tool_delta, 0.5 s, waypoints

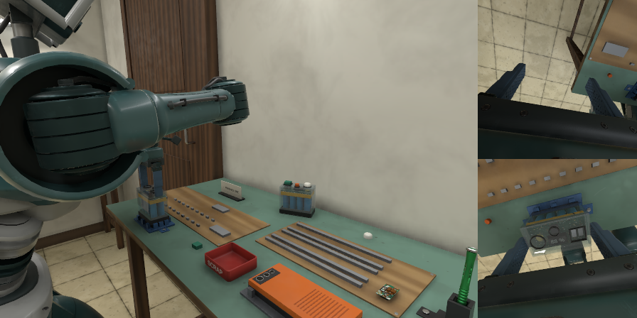R -261 244 784, 0 100 -1, 62 -1 -78, 97. L -427 194 1085, 0 100 0, 64 1 -77, 96. Base. Camera 347, -1 21 98, 100 3 0

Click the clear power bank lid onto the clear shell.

R500500502499501500513 L500500500 B500500500
